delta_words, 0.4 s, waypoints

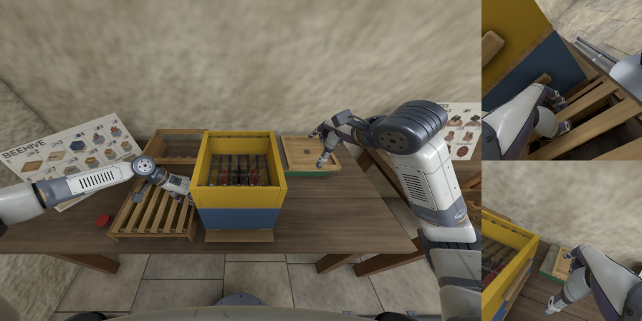R 227 325 367, -25 95 16, 6 -15 99, 71, tips 15 -12 123, 15 103 124, 6 43 74, -10 40 66, -22 39 60. L -221 587 338, 0 100 0, -100 0 0, 22, tips 15 -28 125, 24 -65 126, 6 -66 125, -10 -40 67, -21 -39 60. Base. Head 0 46. Camera 683, 0 72 70, 100 0 0

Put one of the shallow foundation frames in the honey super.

R right 0 close 1t500500500i500502500m500500500r500500500l500500500 L up 23 tipaway 0 close 18t501483494i499508497m500508497r500500496l501500497 B500500500
